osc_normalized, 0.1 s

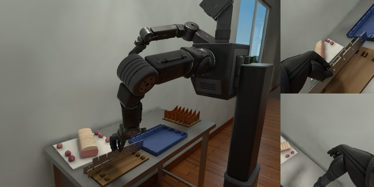R 565 70 483, 0 0 -100, 100 0 0, 81, tips 13 -10 103, 18 89 104, 3 90 105, -11 90 102, -24 88 86. L 342 378 106, 10 -1 -99, -98 17 -10, 0, tips 13 -33 105, 18 -46 106, 3 -43 106, -11 -41 102, -23 -40 92. Base. Camera -287 907 572, 67 -71 -23, -73 -69 2

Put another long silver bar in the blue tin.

[0.000, 0.000, 0.000, 0.000, 0.000, 0.000, -1.00, 0.000, 0.000, 0.000, 0.000, 0.000, 0.000, 0.000, 0.000, 0.000, 0.000, 0.000, 0.000, 0.000, 0.000, 0.000, 0.023, -0.107, 0.000, 0.000, 0.000, 0.000, 1.00, 0.000, 0.000, 0.000, 0.000, 0.000, 0.000, 0.000, 0.000, 0.000, 0.000, 0.000, 0.000, 0.000, 0.000, 0.000, 0.000, 0.000, 0.000]
